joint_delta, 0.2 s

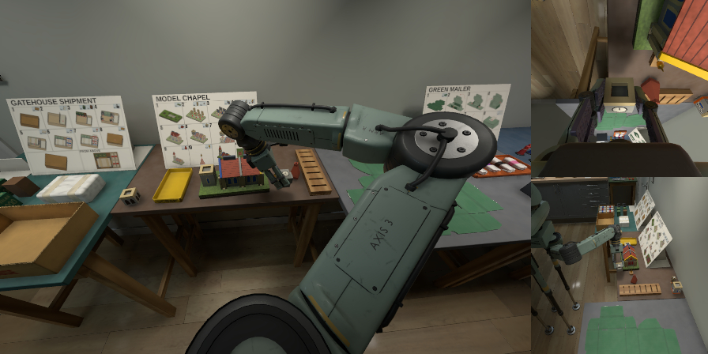R joints 59 117 -86 116 96 -102 -38, 669 -93 943, 9 -48 -87, 99 8 6, 44. Torso joints 611. Base. Head -5 43. Camera 239 -7 1346, 73 -7 -68, -9 -100 0

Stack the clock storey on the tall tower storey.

R520483552499519506570490 T499 B500500500
